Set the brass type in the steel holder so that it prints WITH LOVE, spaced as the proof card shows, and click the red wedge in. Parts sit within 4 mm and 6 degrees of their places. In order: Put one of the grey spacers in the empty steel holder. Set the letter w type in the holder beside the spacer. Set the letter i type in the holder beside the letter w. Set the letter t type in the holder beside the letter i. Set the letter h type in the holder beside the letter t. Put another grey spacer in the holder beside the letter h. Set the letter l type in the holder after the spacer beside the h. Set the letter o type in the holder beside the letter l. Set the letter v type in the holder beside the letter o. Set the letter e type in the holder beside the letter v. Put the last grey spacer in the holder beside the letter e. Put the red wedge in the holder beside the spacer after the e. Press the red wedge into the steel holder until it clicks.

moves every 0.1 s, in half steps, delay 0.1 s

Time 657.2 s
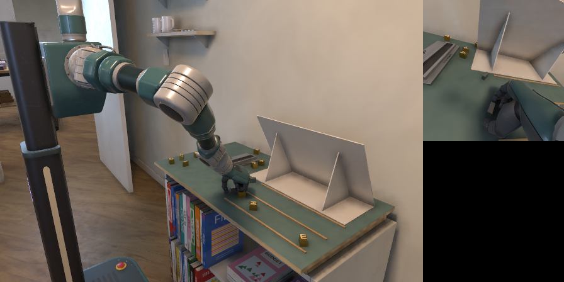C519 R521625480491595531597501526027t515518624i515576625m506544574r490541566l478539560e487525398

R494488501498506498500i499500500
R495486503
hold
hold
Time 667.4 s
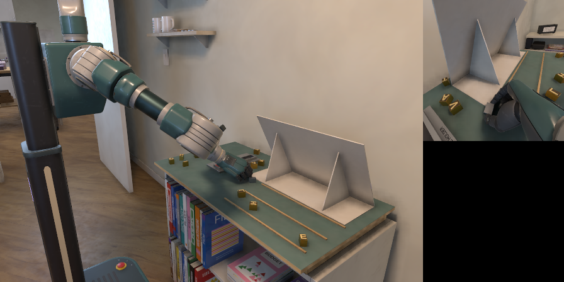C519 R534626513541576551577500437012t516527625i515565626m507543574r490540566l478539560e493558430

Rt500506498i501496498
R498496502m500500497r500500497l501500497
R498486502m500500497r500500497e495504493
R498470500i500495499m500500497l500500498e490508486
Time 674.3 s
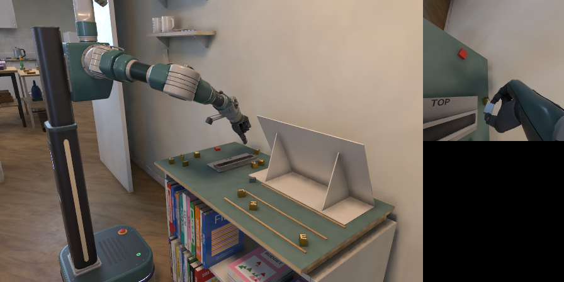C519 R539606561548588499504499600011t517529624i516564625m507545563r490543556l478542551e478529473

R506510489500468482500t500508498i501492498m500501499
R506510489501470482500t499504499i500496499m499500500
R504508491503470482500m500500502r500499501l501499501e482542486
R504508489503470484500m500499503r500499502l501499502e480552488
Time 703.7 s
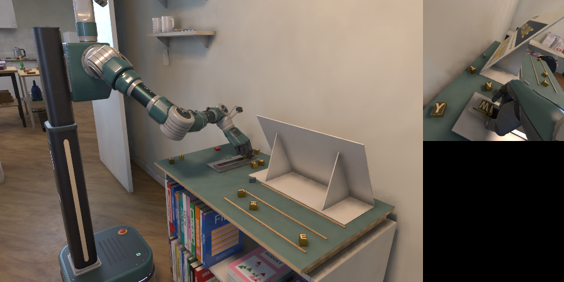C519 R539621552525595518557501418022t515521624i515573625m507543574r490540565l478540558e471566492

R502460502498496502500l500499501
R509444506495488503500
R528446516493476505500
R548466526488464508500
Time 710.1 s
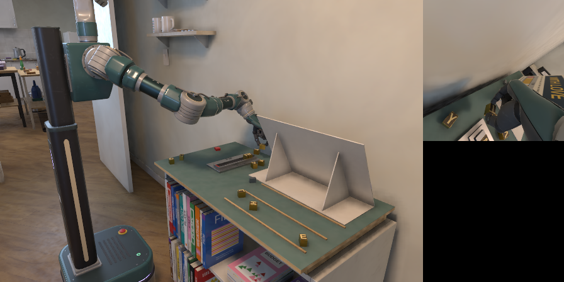C519 R556609558503600495589495454010t516530624i515566625m507544564r490541557l479540552e481555505

R420494470503550505500t500510497m500501499r500502499l500501499
R428502463501544504500
R437512465501536504500
R461524480501526504500
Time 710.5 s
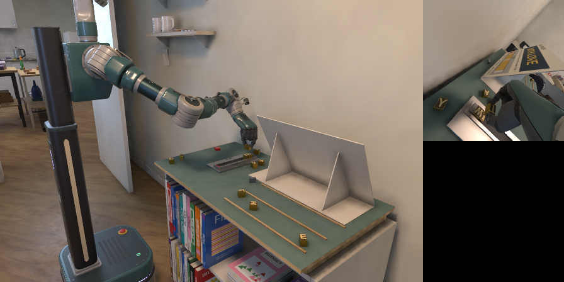C519 R540608552499600497567498426011t515530624i515566625m507545563r490543556l478542551e479558502

R483528493501516504500
R494518501
R498504500
R498498500
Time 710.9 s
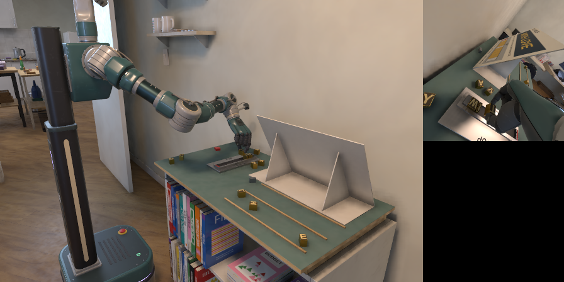C519 R535613550496600498557500418011t515530624i515566625m507545563r490543556l478542551e477561501

hold
hold
R502504502493508503500
R506512503487512504500
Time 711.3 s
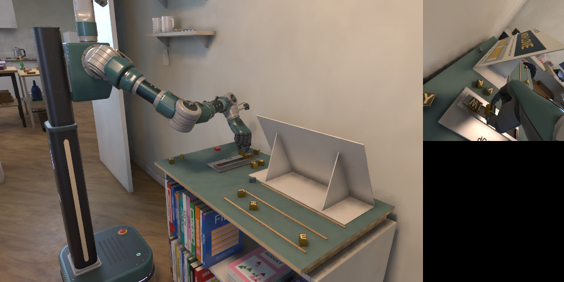C519 R535613550496600497557500418011t515530624i515566625m507545563r490543556l478542551e477561501

R503520505491508504500
R500524500
R499518496502500500500
R499512496
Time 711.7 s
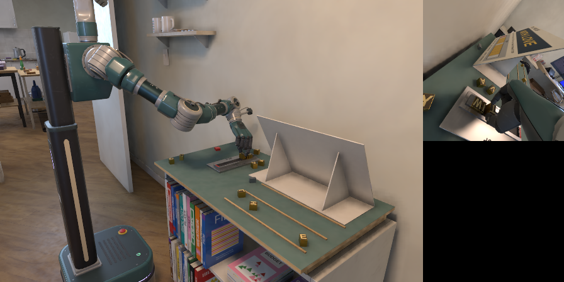C519 R536618550493599492552497415011t515530624i515566625m507545563r490543556l478542551e477562508

R502506498496500497500
R504506503491500494500
R503506505487500491500
R501504506487500491500
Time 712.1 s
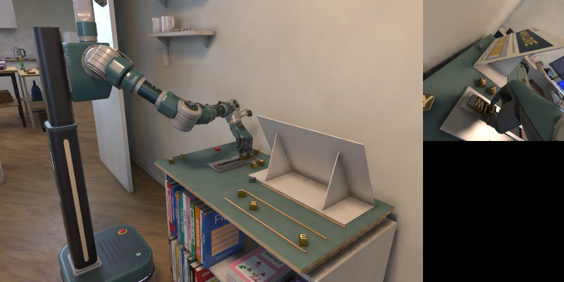C519 R537620550495599489552493415012t515528624i515564625m507545563r490543556l478542551e477563509

R499502504491500492500
R497502504495500495500
R496502501
hold
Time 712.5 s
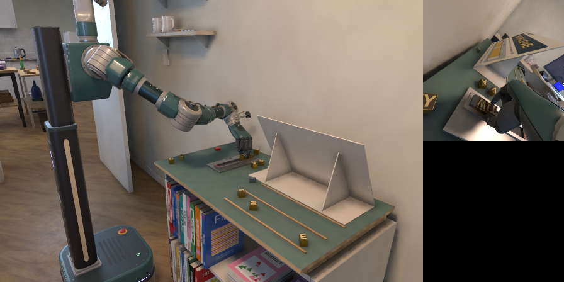C519 R537620551499599484552486416011t515529624i515564625m507545563r490543556l478542551e477564512

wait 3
Rt501506499i501495499
Rt500499500i500499500
Ri500501500
Rt500498500i500501500
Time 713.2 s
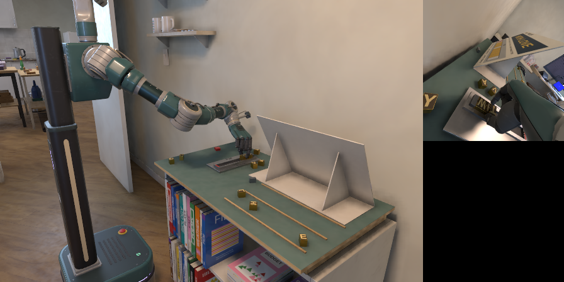C519 R537620551500599484552486416012t515529624i515565625m507545563r490543556l478542551e477564512

Rt500497500i500502500
Rt500496500i500502500
Rt500490501i500508500m500499504r500498504l500499503
Rt500488501m500498507r500499503
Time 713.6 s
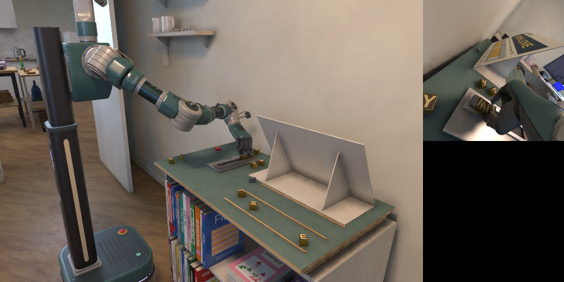C519 R537620551500599484552486416014t515527623i515568625m507545563r490543556l478542551e477564512

Rt501487501i500506500m499498507r500498507l501498506
Rt501494500m499500506r500500504l500499504
Rt500501500m500501505r500500504l500500503
Rr500500502l500500502
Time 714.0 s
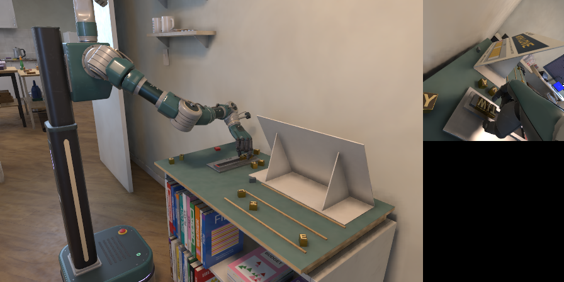C519 R537621551499599483552486416029t515515624i515575625m506543571r490541562l478540556e477564512

Rm500500502r500500502
hold
R498496500r500499501l501500501
Rr500499501
R498488502
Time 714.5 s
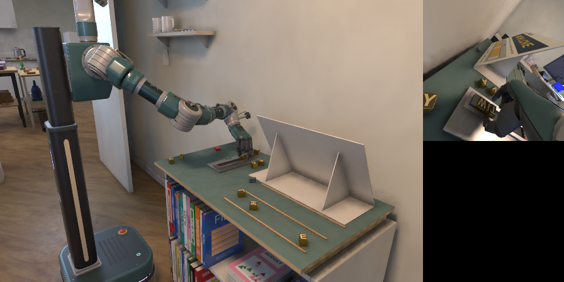C519 R537621551499599483552486416027t515518624i515576625m506544574r490541565l478539559e477564512

R498476502
R495458495500496498500r500500501e509482477
R487442483505488495500e508476447
R478444465512476492500
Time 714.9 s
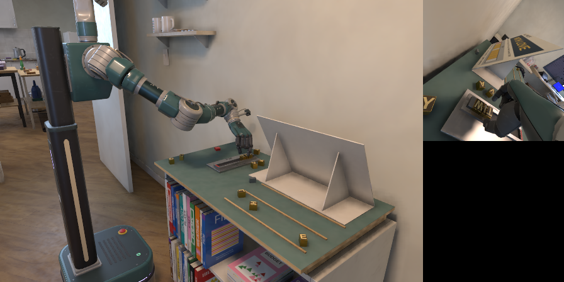C519 R537616551500599484553486416027t515517624i515576625m506544574r490540566l479539559e478562510

R470464447516466491500
R464482436516462489500
R461492437518462491500
R467494449515470495500
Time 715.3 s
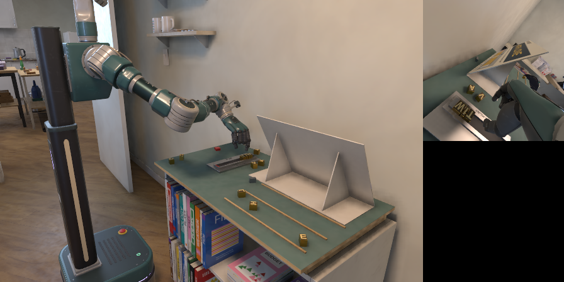C519 R532608541510599495569490429027t515518624i515576625m506544574r490540566l479540559e474557486

R475496462509480496500
R484498479505490497500
hold
hold
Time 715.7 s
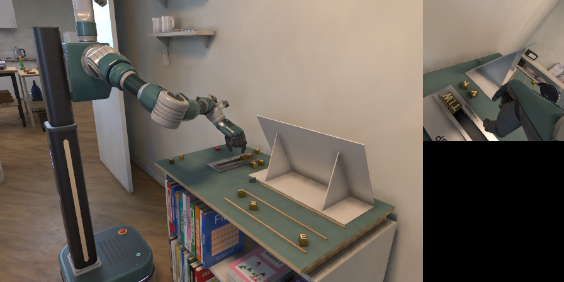C519 R527607532513599505580492440027t515518624i515576625m506544574r490540566l479540559e468548469

hold
hold
B499498500
B497493500
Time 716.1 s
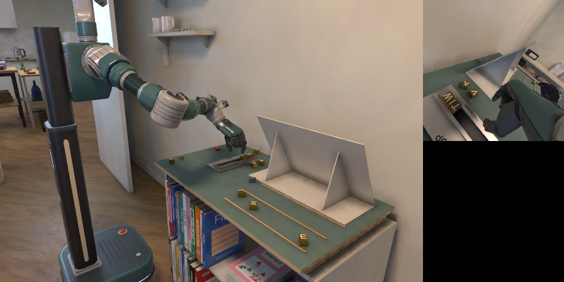C519 R527607532513599505580493440027t515518624i515576625m506544574r490540566l479540559e468548469

B495485500
B492477499
B489470499
B486464499
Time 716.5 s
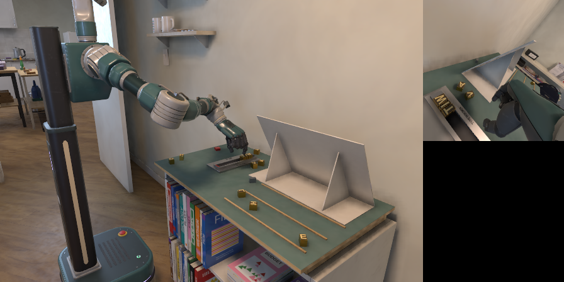C519 R528607527513599505580493440027t515518624i515576625m506544574r490540566l479540559e469548463

B485459499
B484455499
R498498502 B483453499
B482452499
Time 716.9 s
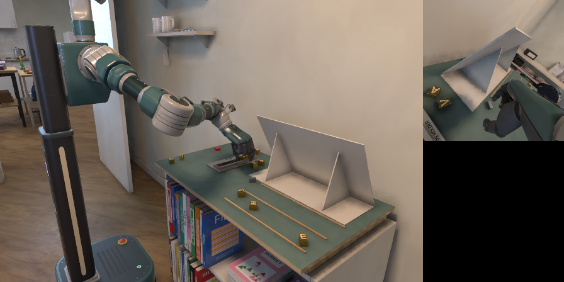C519 R533607508513599505579493440027t515518624i515576625m506544574r490540566l479540559e474548445

B482452499
B483453499
B484456499
B485460499
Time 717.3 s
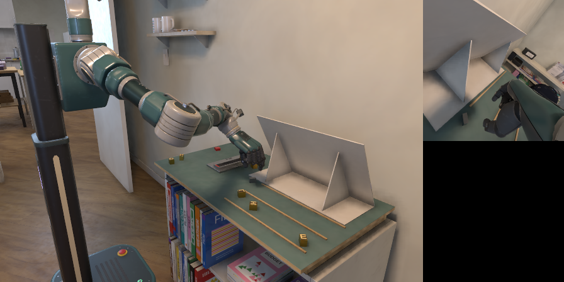C519 R539607487513599505579493440027t515518624i515576625m506544574r490540566l479540559e480548424

B487465499
B489471499
B492478500
B495485500
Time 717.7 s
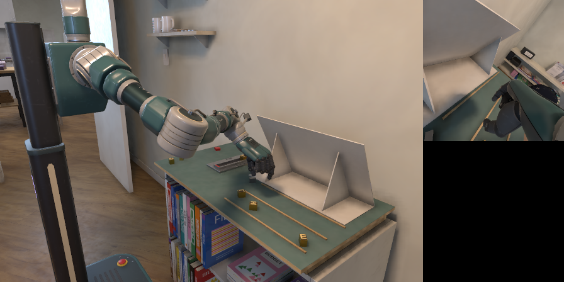C519 R543607470513599505579493439027t515518624i515576625m506544574r490540566l479540559e484548407

B498493500
hold
hold
R492498490502496498500 B500500500
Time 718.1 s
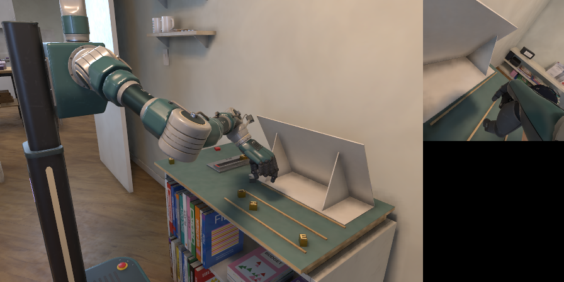C519 R544607466513599505579493439027t515518624i515576625m506544574r490540566l479540559e485548404

R484498475504492499500
R477498461509484498500
R470496454513476496500
R465496447517468497500
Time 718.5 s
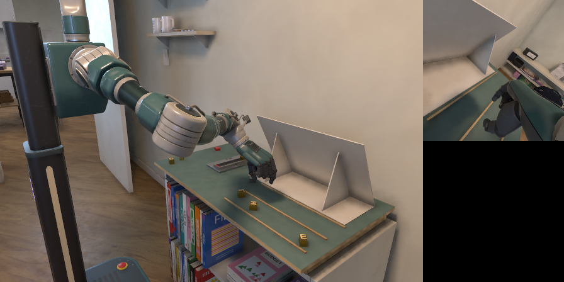C519 R542607462514599509583494444027t515518624i515576625m506544574r490540566l479540559e482542397

R465498447519466497500
R466506451517468497500
R471514460516472501500
R482520478512480502500
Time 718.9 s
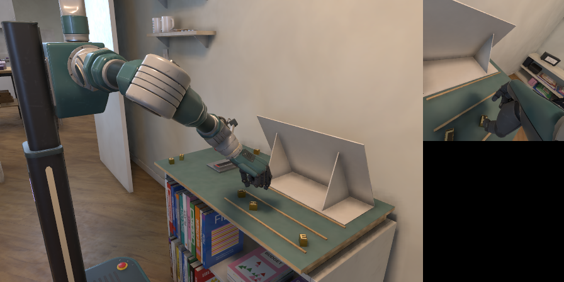C519 R535607451512596524593497464027t515518624i515576625m506544574r490540566l479540559e475517385

R493522495506488501500
R497514504502494500500
hold
hold
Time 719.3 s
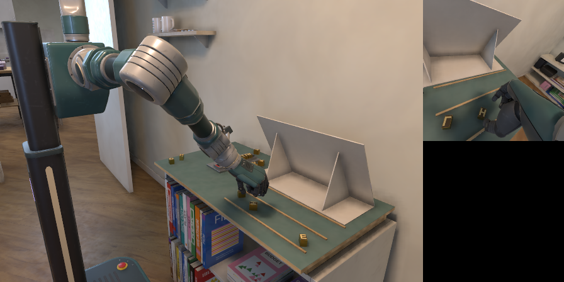C519 R532612449508595531597500474027t515518624i515576625m506544574r490540566l479540559e474512385

hold
hold
R500510502500498500500
R501522506500496500500
R502538513500490500500
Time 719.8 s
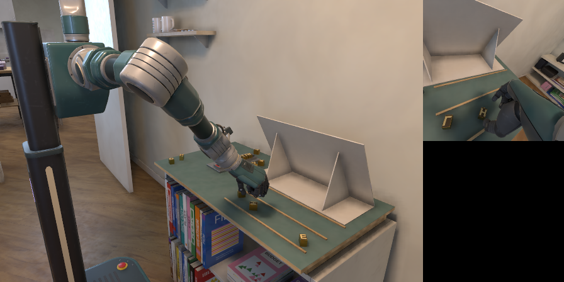C519 R533613449508595531597500475027t515518624i515576625m506544574r490540566l479540559e474513385

R503546515500486498500
R500542512500490498500
R498528510500494500500
R499514506
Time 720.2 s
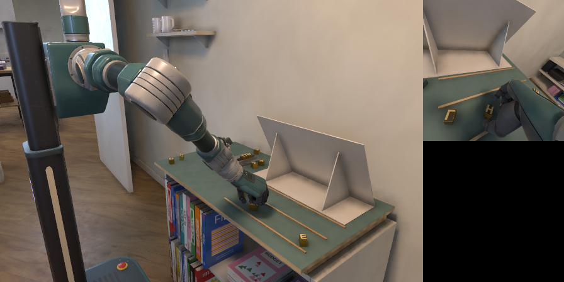C519 R533622452506595532598500482027t515518624i515576625m506544574r490540566l479540559e475521386

hold
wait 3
Rt500505500i500495500
hold
Ri500495500
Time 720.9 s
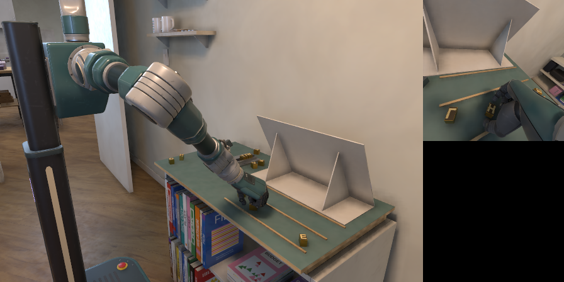C519 R533623452505595532599500483026t515518624i515575625m506544574r490540566l479540559e475523386

Rt500504500i500495500
Rt500504500i500495500
Rt500504500i500495500
Rt500504500i500495500
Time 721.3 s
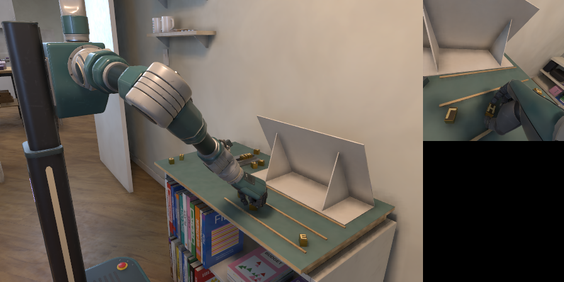C519 R533623452505595532599500483017t515524624i515568626m506543574r490540566l479540559e475523386

Rt500504500i500495500
Rt500504500
Rt500502499i500496499
Rt500506498i501492497m500500498r500500498l500500499
Rt501510497i502488496m500500497r500500497l500500497
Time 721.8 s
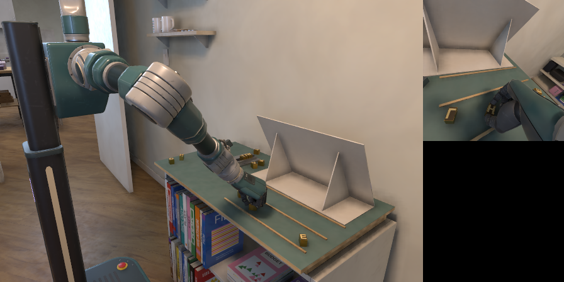C519 R533623452505595532599500483012t515527624i515564626m506543574r490540566l479540559e475523386

R498490502t501512497m500500497r500500497
R498472502m500500497r500500497l501500498
R497454518500502498500m500500497r500500497l501501498
R496444546500508500500m500500497r500500497l501501498
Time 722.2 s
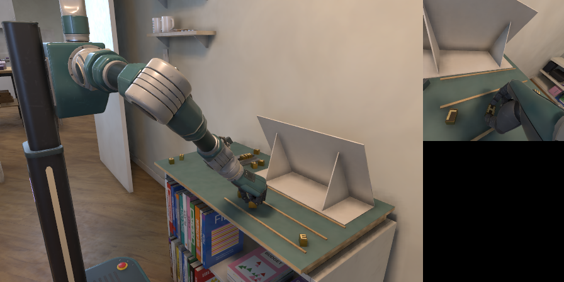C519 R534620452506595532599500483011t515527624i516563625m506544570r490540562l479540556e475521386

R496450579500514500500m500500497r500500497l500500498
R493466602500520500500m500500497r500500497l500500498
R493482615500524500500
R494488619500528500500m500500497r500501498l500501498e532632577
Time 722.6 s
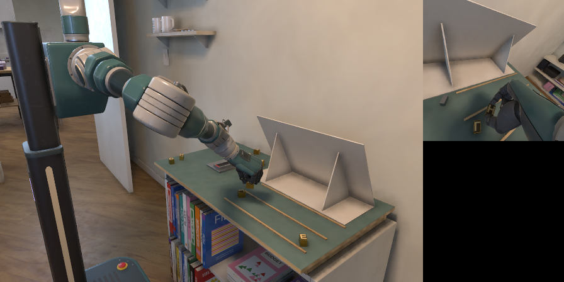C519 R533611470509595531596500471011t515527624i516563625m506544566r490540559l479540553e477530388

R495490617500530500500e534624600
R493492617500532498500e531612618
R493496615500534498500m500501498r499501499l500501499e526598633
R493496617500534500500e522580644
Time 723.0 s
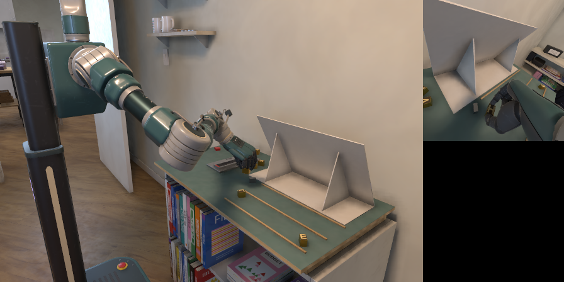C519 R532609495516595528587500451011t515527624i516563625m507544564r490541557l479541552e484557409

R493496617500534500500e517562650
R493496617500532500500r500501499e510544652
R493496617500530500500e502528651
R492498619500530500500e495512650
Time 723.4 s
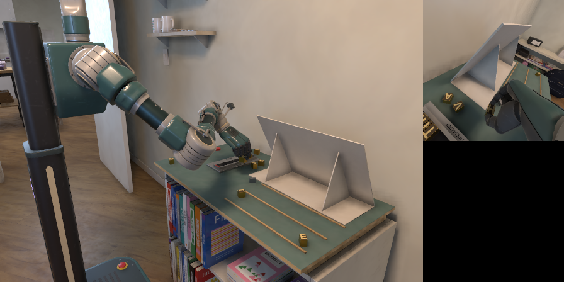C519 R532608520522595523573500431012t515527624i516563625m507545562r490542556l478542551e488571441

R493502613500526498500e488500642
R495506605500520498500e483492627
R496514579500514500500e480490594
R496524542502510500500
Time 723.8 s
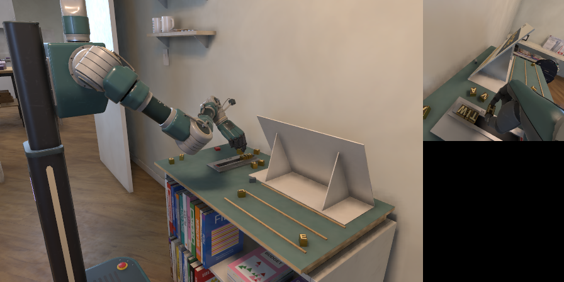C519 R531610544526595519560500420012t515527624i516563625m507545562r490542556l478542551e486571472

R497522514
R498512502
hold
hold
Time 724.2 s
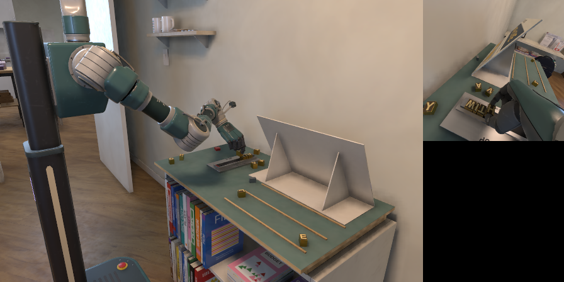C519 R531613547526595519557500418012t515527624i516563625m506545562r490542556l478542551e484571479

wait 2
R495502495509500506500t503512497r500501500
R493510493516500511500
R495520493514500511500
R498524498507500505500
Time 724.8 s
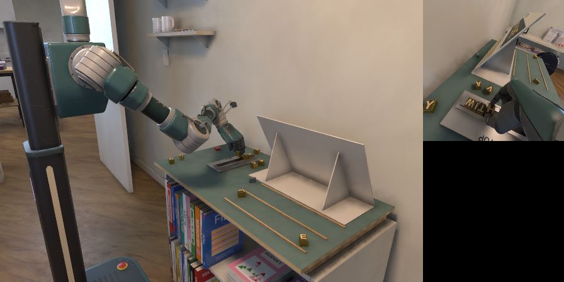C519 R531615546522594524557508418011t516528624i516563625m507545562r490543556l478542551e483573476

R498520498
R500512498
R502506500497500495500t500511497
R506504503491500492500
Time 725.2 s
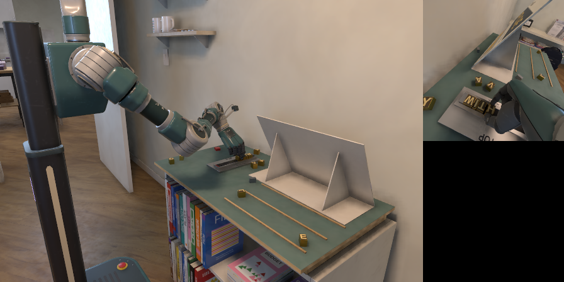C519 R531619546520594527557512418011t517528624i516563625m507545562r490543556l478542551e482574474

R504504509489500492500
R502502511489500492500
R499502508491500494500
R497502504494500497500
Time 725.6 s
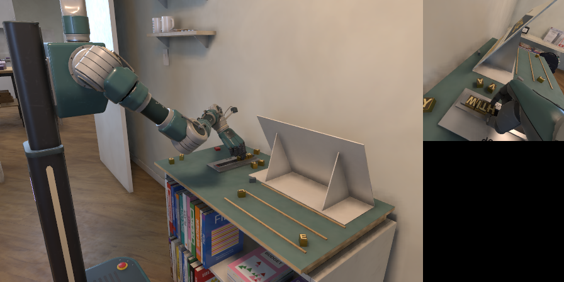C519 R532620547525595521557503418011t516528624i516563625m506545562r490543556l478542551e482573478

R495502503496500497500
hold
R498500502500500500500
hold
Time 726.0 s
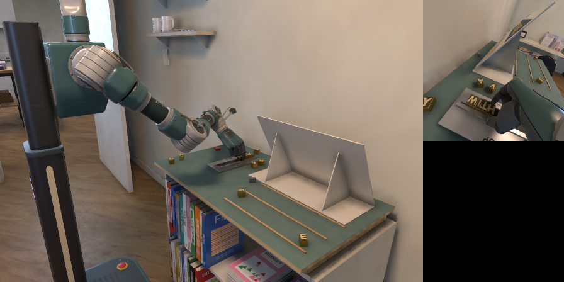C519 R532621547527595518557499418011t516528624i516564625m507545562r490543556l478542551e481573480

hold
Rt500505499i500495499
Rt501500500i500500501
Rt500499500i500501500
Rt500498500i500501500
R498500500t500498500i500502499
Rt500497500i500503500
Rt500495500i500507500m500499504r500498503l501498502
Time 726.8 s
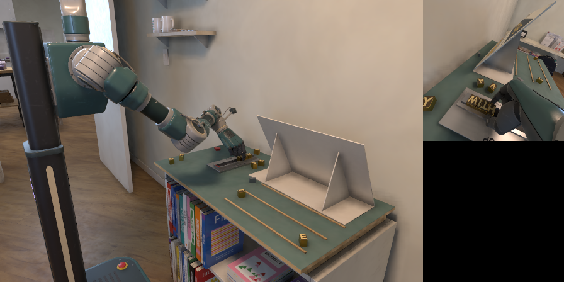C519 R532621548527595518557500418015t516526624i515566625m507545562r490543556l478542551e481573480

Ri500508500m500499506r500499503l500499502
Ri500507500m500500506r500498506l501498506
Ri500501500m500500506r500500504l500500504
Rm500500506r500500503l500499502
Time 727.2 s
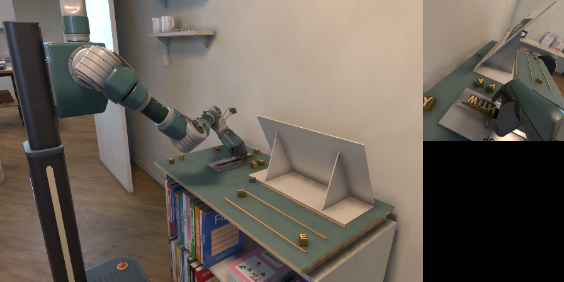C519 R532621548527595518557500418023t515521624i515575625m506544569r490541561l479540555e481573480

Rr500500502l500500502
Rr500500502
R498496500r500500502
R498488500r500500502l500500501
R498472500l500500501
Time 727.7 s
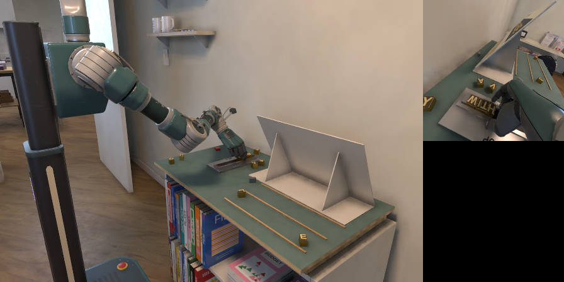C519 R532621547527595518557500418022t515521624i515573625m507544574r490541564l478540558e481573480

R500456488500494500500r500499501e520488477
R502444466500484498500e531490443
R510450437500470498500l501499501e534496403
R511468417502458500500e530496369
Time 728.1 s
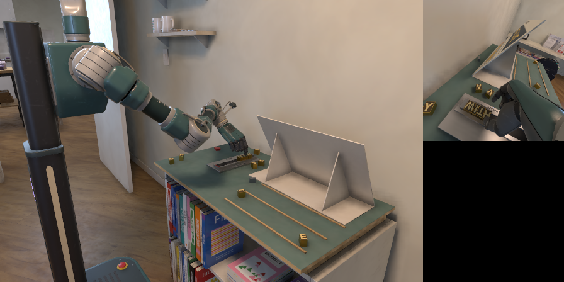C519 R533612544526594520561499421022t515521624i515573625m507544574r490540566l478540559e485571474

R515482409502450498500e524488352
R512490413500446498500e514476350
R512494415500446498500e505462352
R513496417502446498500e497450353
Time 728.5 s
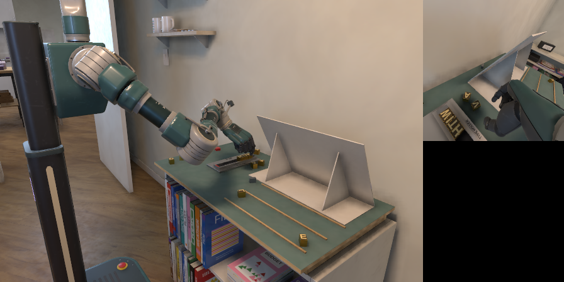C519 R536608526518594529585500447022t515521624i515573625m507544574r490540566l479539560e490569444

R514496415502444498500e490436358
R514496413502444500500e484424367
R514500415502450500500e479418384
R513504417504456501500
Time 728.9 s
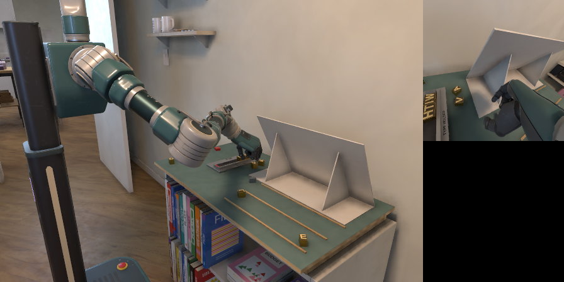C519 R538607508506594535599500485022t515521624i515573625m507544574r490540566l479539560e488556414

R512512437504468501500
R506522469502480500500
R501522494500488500500
R500512500
